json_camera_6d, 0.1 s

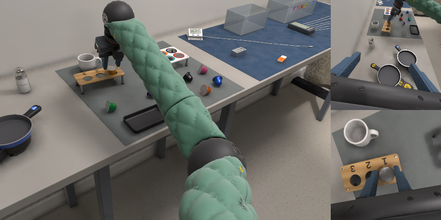R -184 -157 984, -25 50 83, 87 -26 42, 36. L -597 -138 593, 62 13 78, 55 64 -54, 110. Camera 560, 6 -79 -61
{"right": {"position": [-0.184, -0.157, 0.984], "rotation": [-0.430, -0.824, 0.369, 0.867, -0.263, 0.423], "gripper": 0.036}, "left": {"position": [-0.597, -0.138, 0.593], "rotation": [0.564, -0.760, -0.324, 0.548, 0.638, -0.542], "gripper": 0.110}}

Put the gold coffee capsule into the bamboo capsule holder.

{"right": {"position": [-0.195, -0.170, 0.963], "rotation": [-0.430, -0.824, 0.369, 0.867, -0.262, 0.424], "gripper": 0.028}, "left": {"position": [-0.597, -0.137, 0.593], "rotation": [0.564, -0.759, -0.325, 0.548, 0.639, -0.540], "gripper": 0.110}}
